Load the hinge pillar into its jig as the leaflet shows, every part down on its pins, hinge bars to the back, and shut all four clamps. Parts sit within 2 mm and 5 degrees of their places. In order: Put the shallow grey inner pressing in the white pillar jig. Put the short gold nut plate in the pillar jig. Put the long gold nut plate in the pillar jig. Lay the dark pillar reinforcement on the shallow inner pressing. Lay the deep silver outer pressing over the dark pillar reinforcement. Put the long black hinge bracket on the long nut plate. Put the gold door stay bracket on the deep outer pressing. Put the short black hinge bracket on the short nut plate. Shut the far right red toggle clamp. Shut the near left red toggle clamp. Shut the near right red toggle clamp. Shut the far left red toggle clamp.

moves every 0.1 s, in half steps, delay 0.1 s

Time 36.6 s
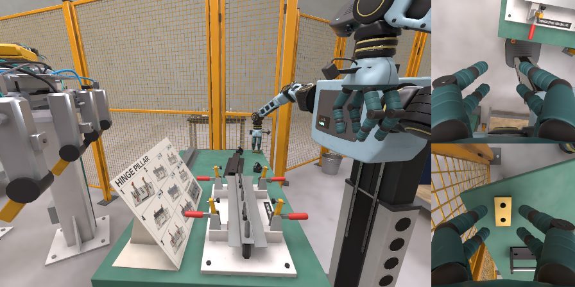C517 R573610593500600500468500405041t519471631i519529631m481528631r481472631e609511541 L572521351500600500493500600041t519529631i519472631m481472631r481528631e601501289

R501536498
R501530498
R502522501
R501512498
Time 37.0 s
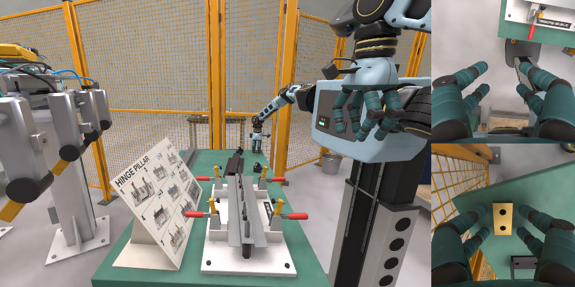C517 R573615593500600500468499405041t519471631i519529631m481528631r481472631e606514541 L571521351500600500493500600041t519529631i519472631m481472631r481528631e601501289

hold
hold
Rt500506500i500495500m500494500r500506500
Rt500512500i500488500m500488500r500512500
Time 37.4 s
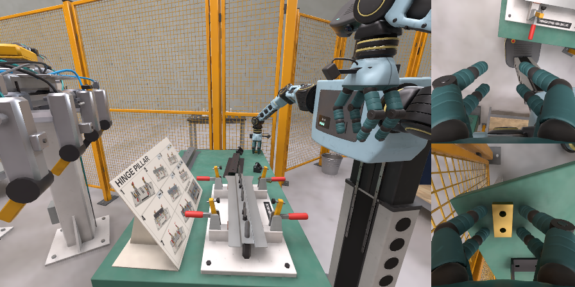C517 R573615593500600500468500405040t519472631i519528631m481528631r481472631e605514542 L572521351500600500493500600041t519529631i519472631m481472631r481528631e601501289

Rt500512500m500488500
Rt500506500i500495500m500495500r500505500
Rt500511495i500482493m500482493r500518493
Rt500523488i500465481m500465480r500535480
Rt500531481i500455468m500455467r500545467
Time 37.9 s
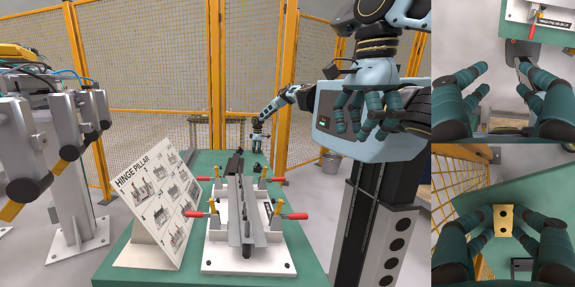C517 R573615592500600500468500405023t519481631i519520631m481520631r481481631e605514542 L572521351500600500493500600041t519529631i519472631m481472631r481528631e601501289

Rt500529483m500456468r500543469
R500500500t500528484
R499486497500498500500t500528485r500542470
R497468492
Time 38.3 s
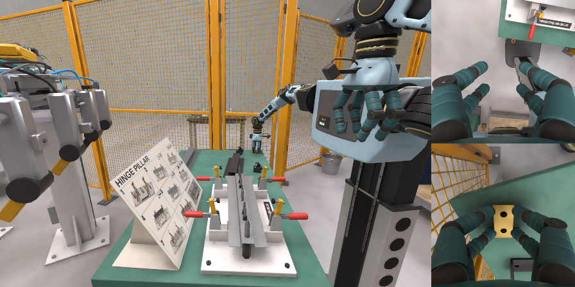C517 R573615592500600500468500405021t519482629i519519631m481519631r481482630e606514541 L571521351500600500493500600041t519529631i519472631m481472631r481528631e601501289

R490440475500494500500
R480416454500488500500e560454488
R468404430502480501500
R458402410501476503500
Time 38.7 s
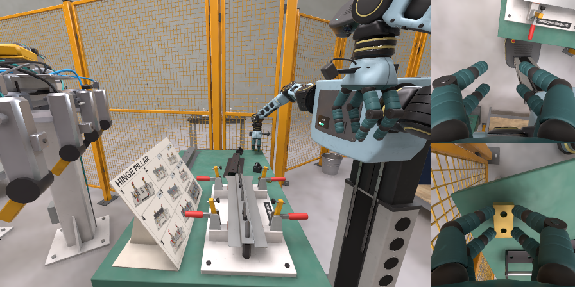C517 R570605587500600500473500404021t519482629i519519631m481519631r481482630e614507540 L571521351500600500493500600041t519529631i519472631m481472631r481528631e601501289

R452412395500472500500
R446422385500468500500
R443434377498466499500e528466485
R444442371497466501500e521478488
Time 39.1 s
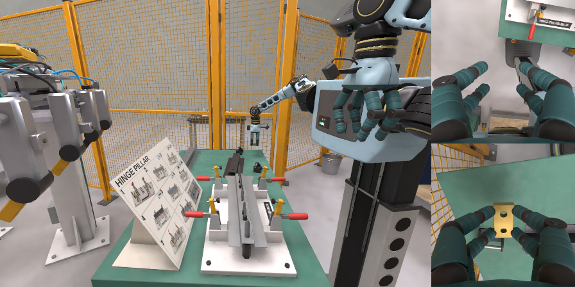C517 R563593572500600501487501401021t519482629i519519631m481519631r481482630e620499537 L572521351500600500493500600041t519529631i519472631m481472631r481528631e601501290

R446448368497466501500e513486493
R447454364497464501500e502490496
R450460363498464499500e493494501
R451464361498464499500e484502505
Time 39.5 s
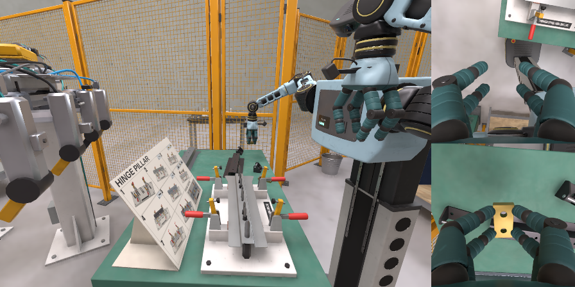C517 R554585552499600500506501400021t519482629i519519631m481519631r481482630e621497536 L571521351500600500493500600041t519529631i519472631m481472631r481528631e601501290

R449468360497464501500
R452472360497464501500
R453476358497462501500
R455478357499462502500
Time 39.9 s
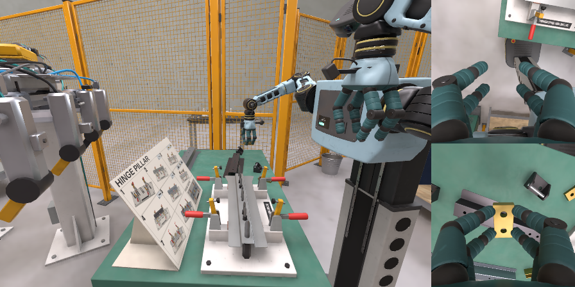C517 R546580530500600500525500403021t519482629i519519631m481519631r481482630e616499538 L571521351500600500493500600041t519529631i519472631m481472631r481528631e601501290

R458482356499462502500
R461484355498464499500
R461486355498464499500
R463488356497464501500t500527486i500456468
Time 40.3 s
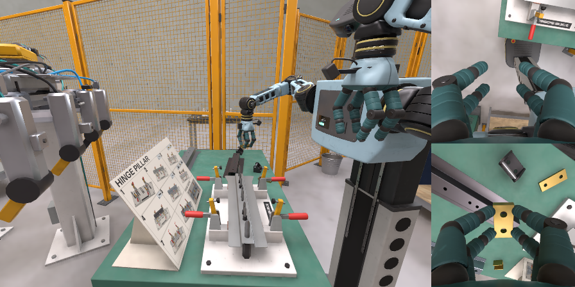C517 R539578507500600501545501410021t519482629i519519631m481519631r481482630e603505541 L571521351500600500493500600041t519529631i519472631m481472631r481528631e601501290

R465492355499462502500
R468494354499462502500
R469496352499462502500e360584463
R471496353497464501500e362580449
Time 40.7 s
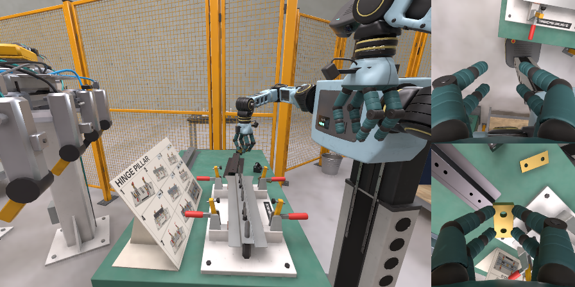C517 R532577482500600500564501423021t519482629i519519630m481519631r481482630e582518539 L571521351500600500493500600041t519529631i519472631m481472631r481528631e601501290

R473498352497464501500e362570431
R475498353499464502500e366562415
R478498352499462502500
R481496351499462502500
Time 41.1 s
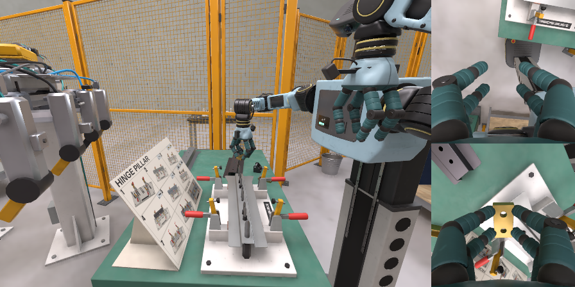C517 R528577461500600500576500435021t519482629i519519630m481519631r481482630e561529527 L571521351500600500493500600041t519529631i519472631m481472631r481528631e601501290

R481496351499462502500
R482496352499464502500
R485498352499464502500
R487498352499464502500
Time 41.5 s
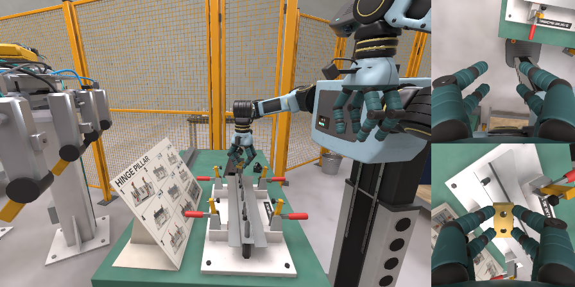C517 R524576435500600500589500454021t519482629i519519630m481519631r481482630e545534507 L571521351500600500493500600041t519529631i519472631m481472631r481528631e601501290

R489498353499464502500
R489498352499464502500
R491498352497464501500
R493500353497464501500
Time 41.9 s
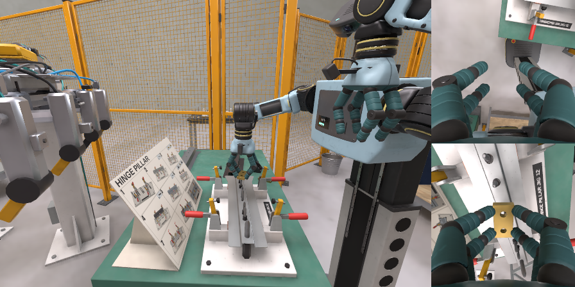C517 R522576414500600501596500471021t519482629i519519630m481519631r481482630e536534484 L571522350500600500493500600041t519529631i519472631m481472631r481528631e601501290

R495506363497466501500t500527487i500456467m500456467
R497516377497468501500
R499524408496476503500
R499526439496484503500
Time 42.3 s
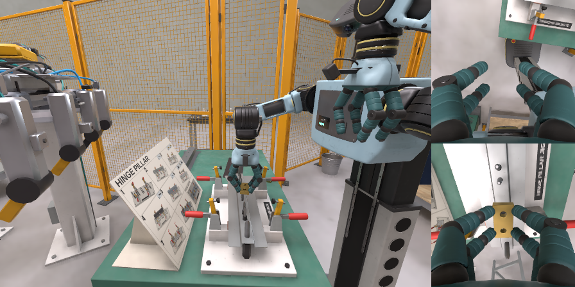C517 R521578392501600501599499489021t518482630i519519630m481519631r481482630e535533465 L571522350500600500493500600041t519529631i519472631m481472631r481528631e601501290

R500520469
hold
hold
hold
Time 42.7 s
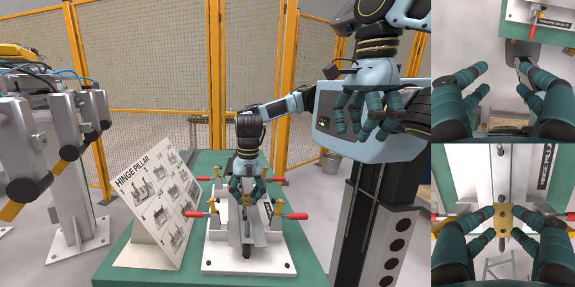C517 R521581386500600500600500494021t518482630i519519630m481519630r481482630e536533461 L571522350500600500493500600041t519529631i519472631m481472631r481528631e601501290

R501500503
hold
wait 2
R502498505
hold
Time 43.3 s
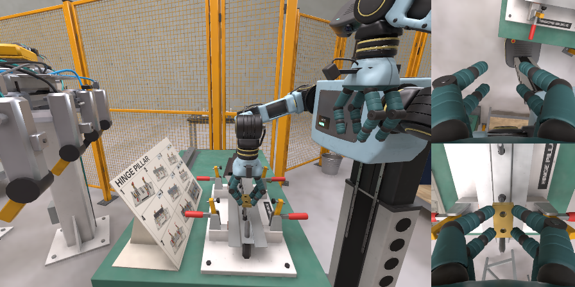C517 R521581386500600500600500494021t518482630i519519630m481519630r481482630e536533461 L571522350500600500493500600041t519529631i519472631m481472631r481528631e601501290

R502498505
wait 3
R502500505
R500502504
R499504506499500497500
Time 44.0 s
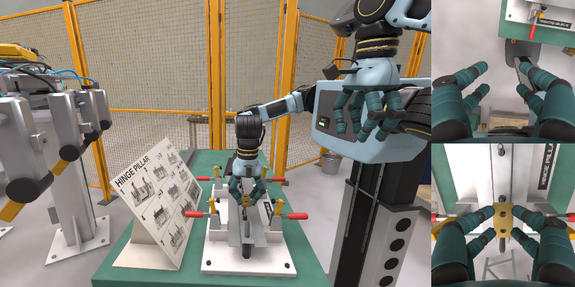C517 R521581387500600500600500494021t518482630i519519630m481519630r481482630e536533462 L571522350500600500493500600041t519529631i519472631m481472631r481528631e601501290

R497506505
R497506505497500496500
R500508504
R501510503
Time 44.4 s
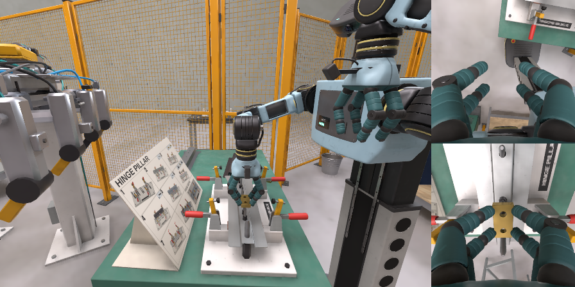C517 R520583387501600499600499494021t518482630i519519630m481519630r481482630e536534463 L571522350500600500493500600041t519529631i519472631m481472631r481528631e601501290

R503512504500500500500
R504512502
R504512502
R502512501
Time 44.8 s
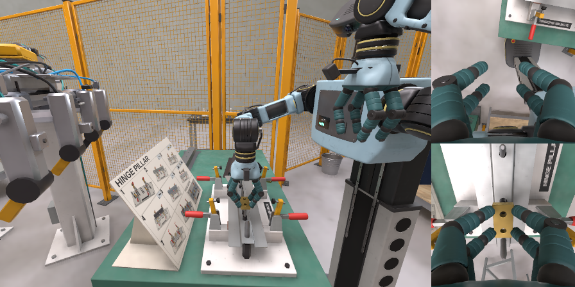C517 R520585387501600499600498494021t518482630i519519630m481519630r481482630e536535463 L571522350500600500493500600041t519529631i519472631m481472631r481528631e601501290

R501512503
R501512503
R501514503
R501514503
